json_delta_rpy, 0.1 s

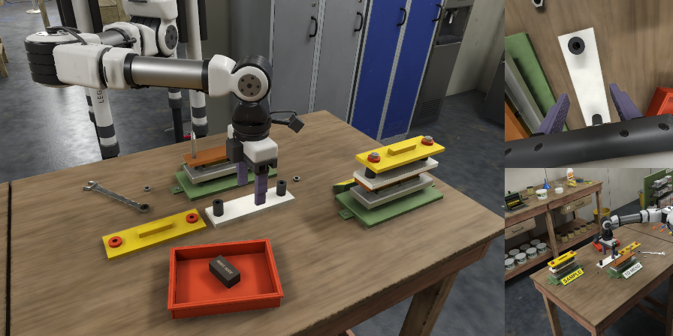R 740 29 906, 1 0 -100, 100 0 1, 63. Base. Camera 1266 -254 1343, -74 40 -55, 47 88 1

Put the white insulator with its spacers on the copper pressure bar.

{"arm": {"position": {"x": 0.2, "y": -0.2, "z": -8.4}}}
